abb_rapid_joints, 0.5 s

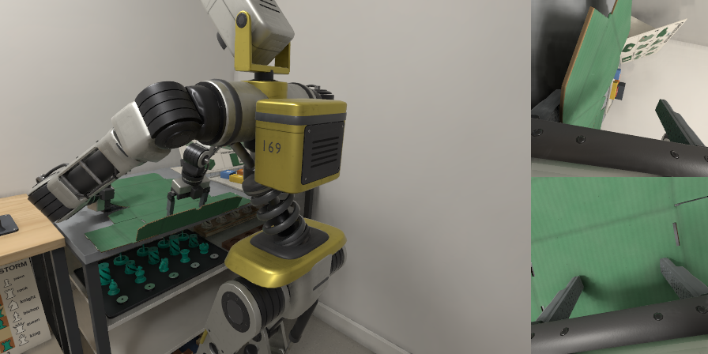R joints 89 12 -119 109 -122 68 110, 390 -15 817, 34 -1 -94, -2 -100 0, 110. L joints 48 29 -59 50 -31 56 -18, 584 98 872, 29 -95 -13, -1 -14 99, 110. Torso joints 410. Base. Camera -428 494 1217, 65 -71 -29, -73 -68 3
T_ROB_R: MoveAbsJ [89.0,12.0,-119.2,109.0,-122.4,68.1,109.9], vmax, fine, tool0;
T_ROB_R: g_MoveTo 109.9;
T_ROB_L: MoveAbsJ [48.5,29.3,-59.1,50.2,-30.5,56.5,-17.7], vmax, fine, tool0;
T_ROB_L: g_MoveTo 110.0;
Set_torso [409.6];
Set_base [0.0,0.0,0.0];

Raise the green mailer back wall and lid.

T_ROB_R: MoveAbsJ [88.4,11.8,-119.7,108.1,-123.0,67.6,109.9], vmax, fine, tool0;
T_ROB_R: g_MoveTo 110.0;
T_ROB_L: MoveAbsJ [44.8,29.2,-53.2,51.6,-30.3,61.2,-35.9], vmax, fine, tool0;
T_ROB_L: g_MoveTo 58.3;
Set_torso [408.8];
Set_base [0.1,0.1,0.0];
